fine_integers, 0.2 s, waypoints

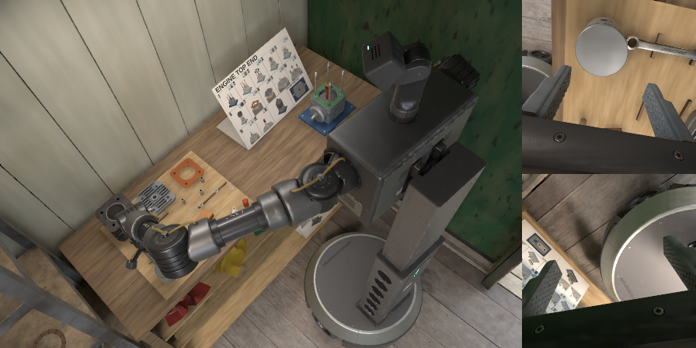R 107 -322 538, 0 0 -100, -97 26 0, 110. L 386 661 976, 0 -1 -100, 100 7 0, 78. Base. Camera -305 642 2332, 45 -27 -85, -64 -77 -9
10676,-32223,53803,19117,-24914,22,11000,38620,66137,97617,21372,22925,-30,7798,0,0,0

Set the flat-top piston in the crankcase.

10713,-32267,53764,19115,-24912,11,11000,37585,67517,96002,21061,23336,-22,7798,-2,0,5
